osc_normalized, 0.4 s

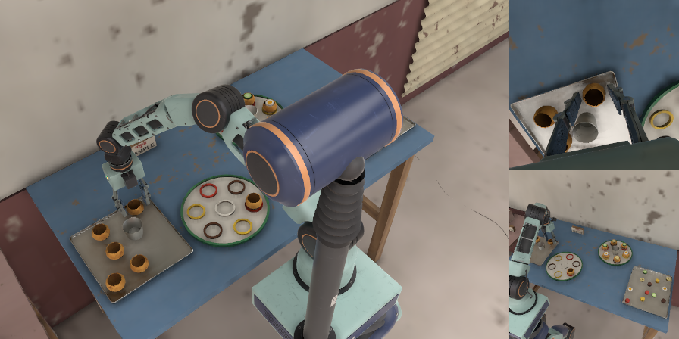R 603 216 39, 0 0 -100, -6 -100 0, 62. Base. Camera -346 497 1217, 52 -41 -75, -63 -78 -1

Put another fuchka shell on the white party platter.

[-0.001, 0.001, -0.009, 0.009, 0.012, -0.014, 0.32, 0.000, 0.000, 0.000]
